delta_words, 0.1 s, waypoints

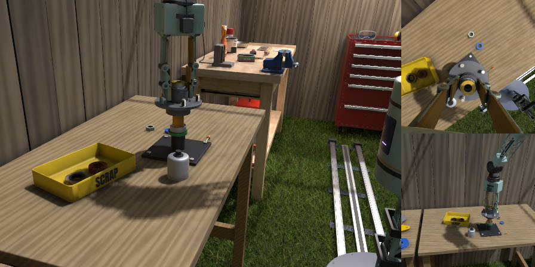R -58 265 1035, 0 100 0, 89 0 46, 55. Base. Camera 460, 1 36 93, 100 -3 0

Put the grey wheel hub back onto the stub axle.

R right 1 down 22 tipaway 0 close 9 B500499500
